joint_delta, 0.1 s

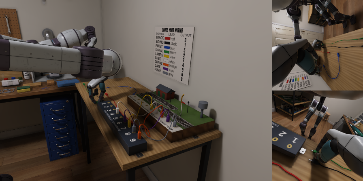R joints 107 -3 -96 61 115 -100 -113, 641 188 20, 0 -9 -100, -100 0 0, 0, tips 22 44 152, 24 72 153, 9 54 81. L joints 85 58 -32 65 117 -106 -136, 755 518 221, 50 -44 -75, 66 75 0, 17, tips 22 -31 153, 23 -84 155, 9 -54 93. Torso joints 430. Base. Camera 417 -832 445, 41 85 -33, 90 -43 1

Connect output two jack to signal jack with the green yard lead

R514503501508516495506500t501508498i501493498m500501498 L498500500501500501499500t500500500i500500500m500499500 T501 B500500500
